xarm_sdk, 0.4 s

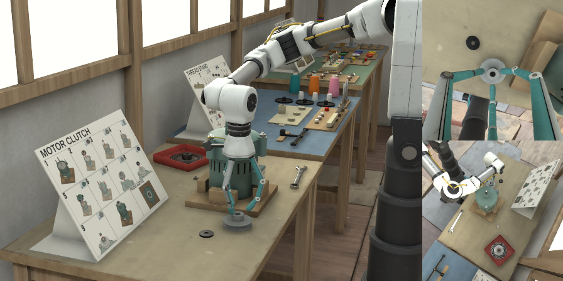R 417 -11 58, 0 0 -100, -27 -96 0, 44, tips 0 -29 200, 25 14 199, -24 14 200. Base. Camera 59 1417 696, 28 -91 -29, -96 -29 1
arm.set_servo_cartesian([417.3, -11.0, 58.2, 179.9, 0.1, -15.6])
arm.set_gripper_position(214)
arm.move_thumb(0.0, -28.8, 199.6)
arm.move_index(24.7, 13.7, 199.1)
arm.move_middle(-24.5, 14.1, 199.5)
base.move(0.0, 0.0, 0.0)

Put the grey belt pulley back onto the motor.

arm.set_servo_cartesian([417.9, -10.8, 46.1, 180.0, 0.1, -15.7])
arm.move_index(24.8, 13.7, 199.0)
arm.move_middle(-24.8, 13.9, 199.4)
base.move(0.0, -0.1, 0.0)
